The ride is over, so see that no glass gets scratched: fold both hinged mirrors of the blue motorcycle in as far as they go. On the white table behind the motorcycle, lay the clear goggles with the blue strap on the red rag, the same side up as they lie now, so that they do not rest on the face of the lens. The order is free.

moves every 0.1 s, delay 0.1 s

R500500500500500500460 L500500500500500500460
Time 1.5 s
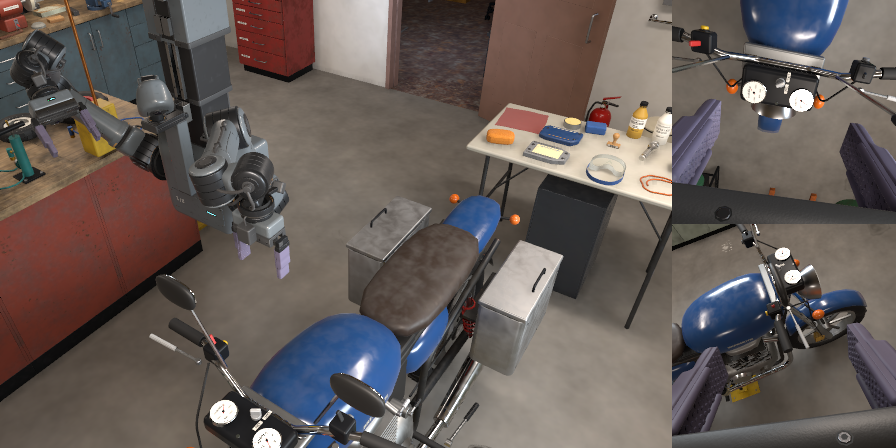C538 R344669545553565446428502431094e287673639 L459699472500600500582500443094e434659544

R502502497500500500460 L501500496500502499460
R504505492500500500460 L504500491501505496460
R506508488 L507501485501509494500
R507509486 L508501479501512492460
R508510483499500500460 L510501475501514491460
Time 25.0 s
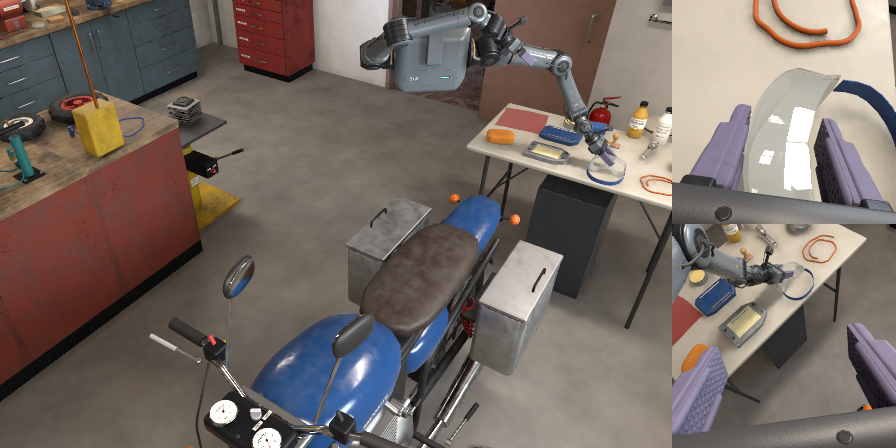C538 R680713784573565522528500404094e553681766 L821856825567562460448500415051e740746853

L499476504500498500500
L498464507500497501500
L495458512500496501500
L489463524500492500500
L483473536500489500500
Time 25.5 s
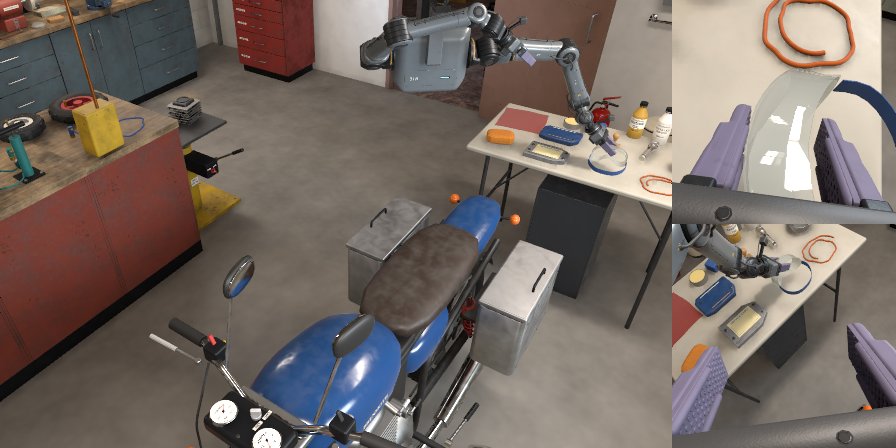C538 R680713784573565522528500404094e553681766 L820844827568563462451500413051e743729844

L478486545500487500500
L477496549500485500500
L476500551500485500500
L476500551500485500500
L477500550500485500500
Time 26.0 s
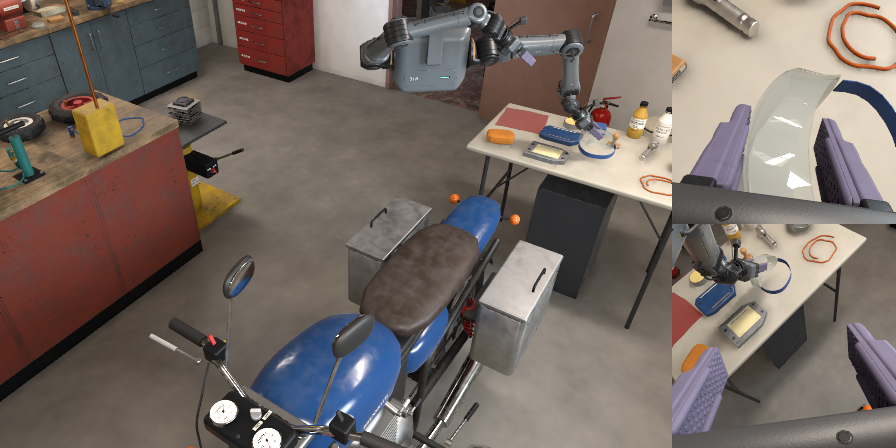C538 R680713784573565522528500404094e553681766 L808834852575563481475500403051e742719838

L476501550500485500500
L475501551501485500500
L475500550501485500500
L475499550500485500500
L475500550500484500500
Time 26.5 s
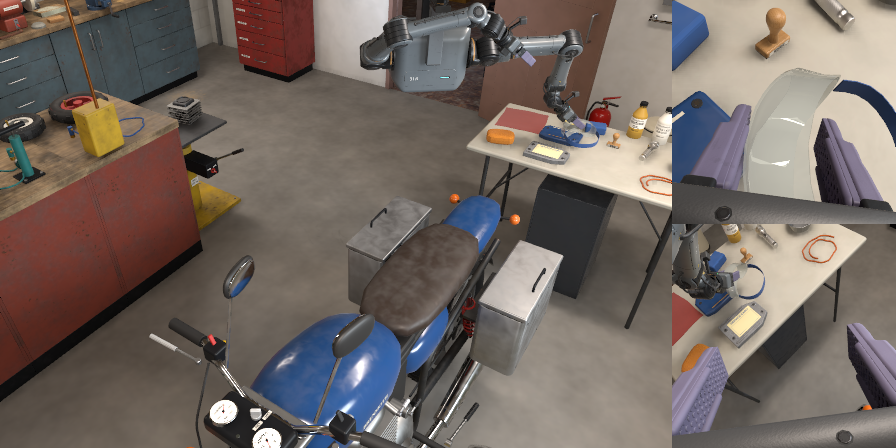C538 R680713784573565522528500404094e553681766 L794834880578563503504500400051e742720840

L475500550500484500500
L475500550500485500500
L475500550500485500500
L474500550501485500500
L474500550501485500500
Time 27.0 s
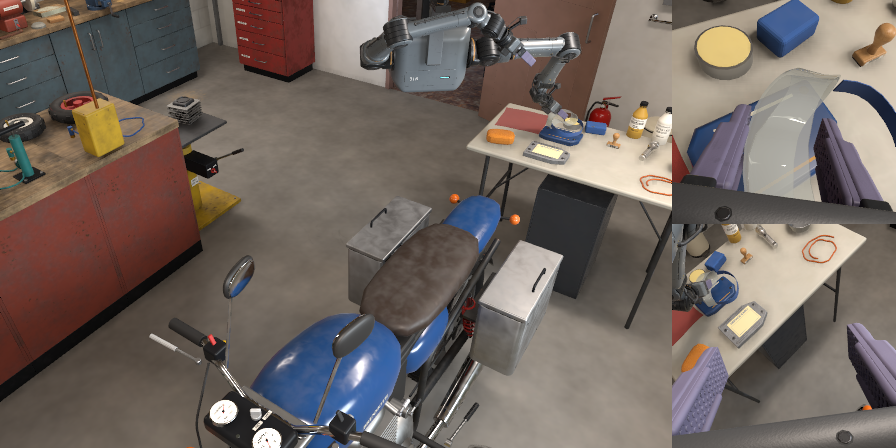C538 R680713784573565522528500404094e553681766 L780834907574563525533500405051e743725844

L474500550500485500500
L474499550500485500500
L473499549500485500500
L473500549500485500500
L473500549500485500500
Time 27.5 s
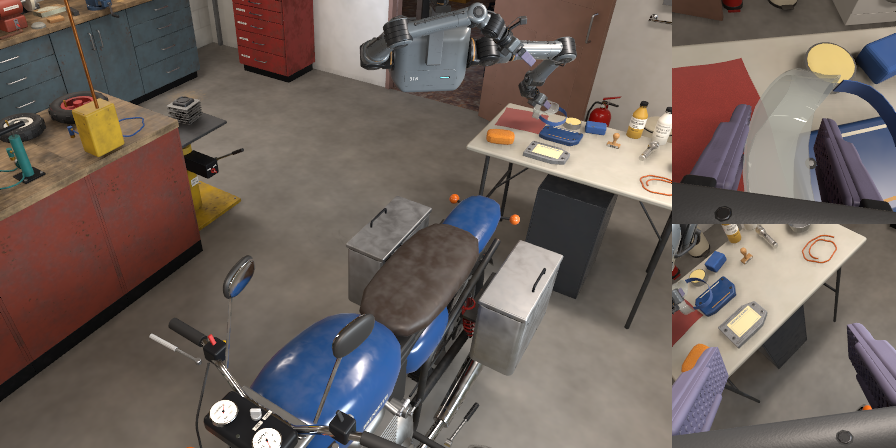C538 R680713784573565522528500404094e553681766 L765834934564563545558500419051e742732852

L473499549501484500500
L474500548501485500500
L475507545500486500500
L477515541500488500500
L483525530500490500500
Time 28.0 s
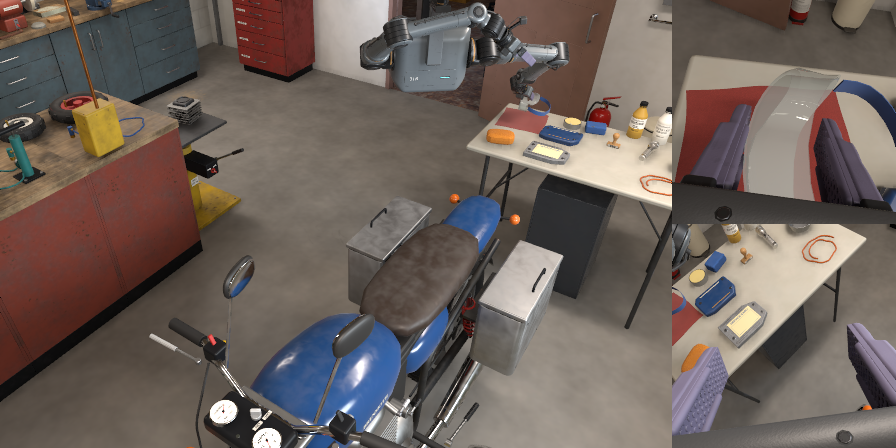C538 R680713784573565522528500404094e553681766 L750836961548562561579500438051e739741862

L488533520500493500500
L493533511500496500500
L496527506500498500500
L499522501
L500516500
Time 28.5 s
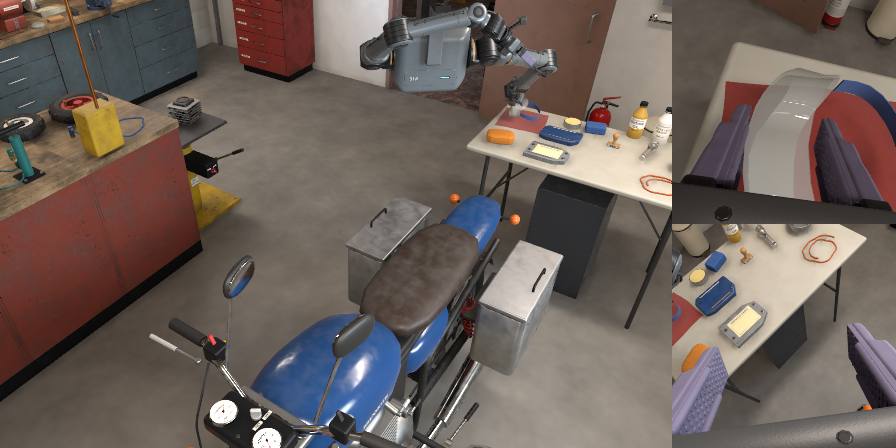C538 R680713784573565522528500404094e553681766 L743849972541562567585500448051e733753872

L500509499
hold
hold
L501500500
L500500500500500500535
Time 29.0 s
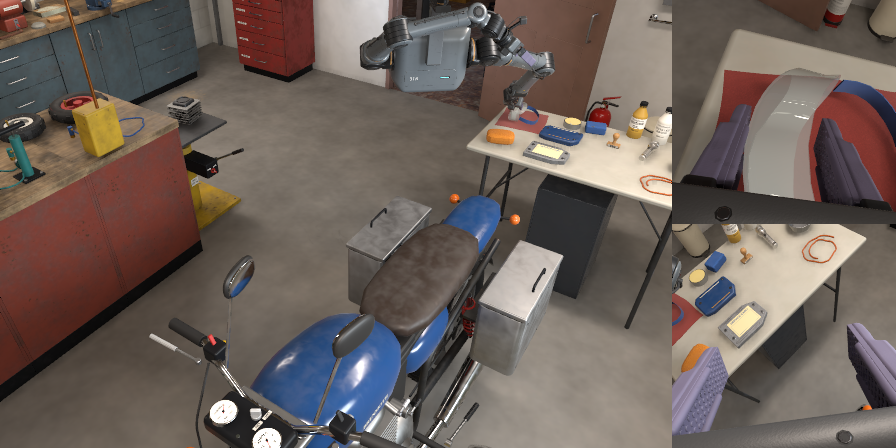C538 R680713784573565522528500404094e553681766 L743855972540562567585500448051e731756873

L500500500
hold
hold
hold
hold
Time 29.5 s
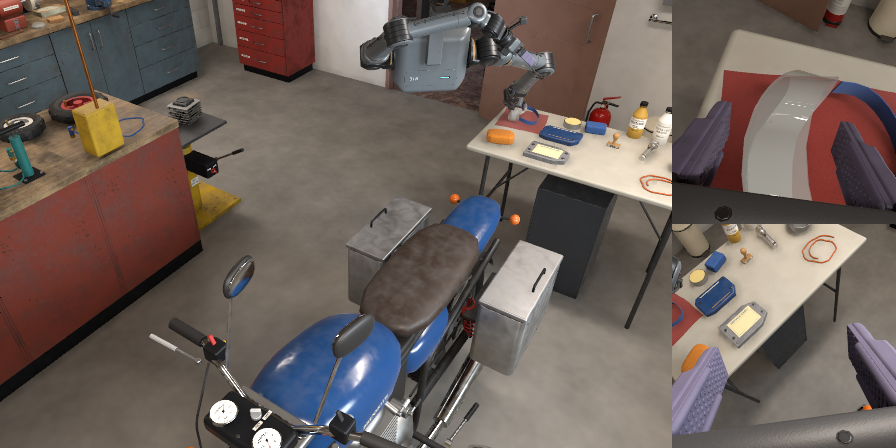C538 R680713784573565522528500404094e553681766 L743855972540562567585500448086e731756873

L500498500
L499490498
L497480495500500500508
L495471492
L493465489
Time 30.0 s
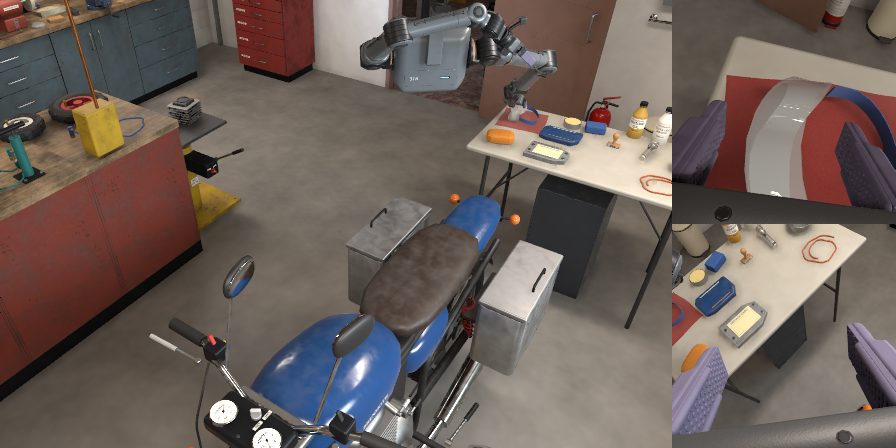C538 R680713784573565522528500404094e553681766 L742849970541562567585500448086e733752871

L491462486
L489461482
L488461482
L489464483
L492473487
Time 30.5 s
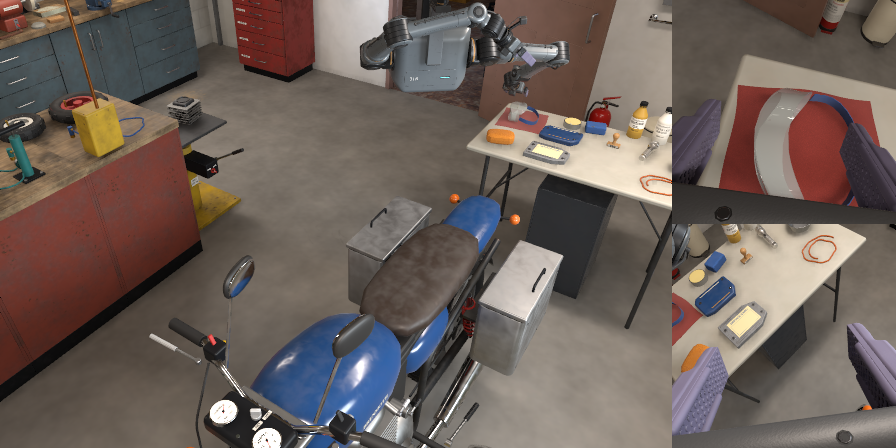C538 R680713784573565522528500404094e553681766 L737828961541562567585500448094e740738860

L495483492
L497491496
hold
hold
L500501501
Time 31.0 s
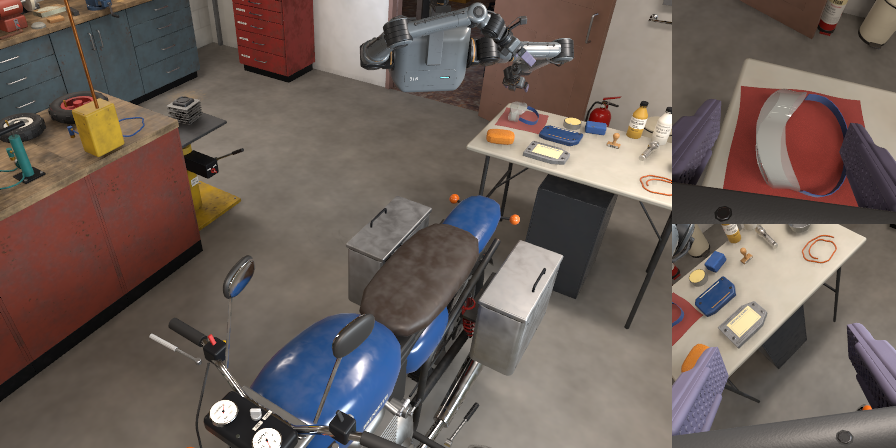C538 R680713784573565522528500404094e553681766 L735821958541562567585500448094e741733855

hold
hold
hold
hold
hold
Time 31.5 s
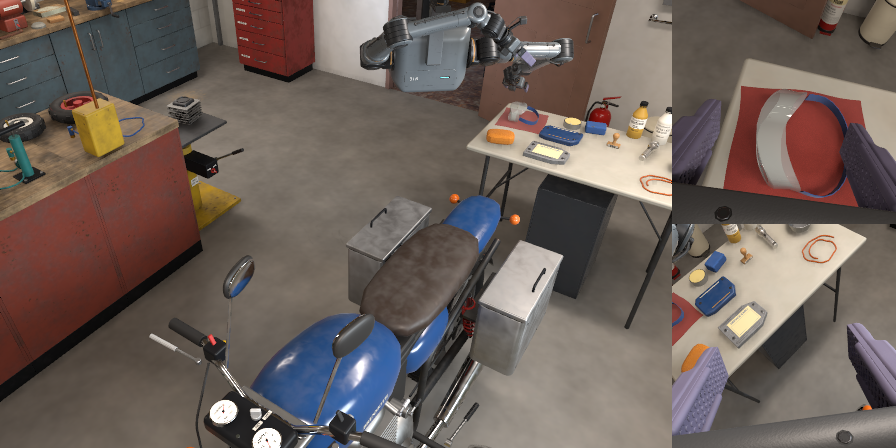C538 R680713784573565522528500404094e553681766 L735822958541562567585500448094e741733855

hold
hold
hold
hold
hold
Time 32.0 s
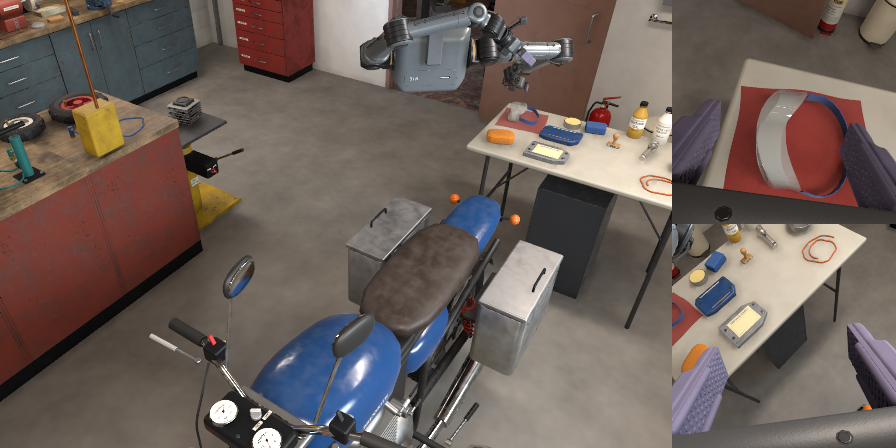C538 R680713784573565522528500404094e553681766 L735822958541562567585500448094e741733855

done
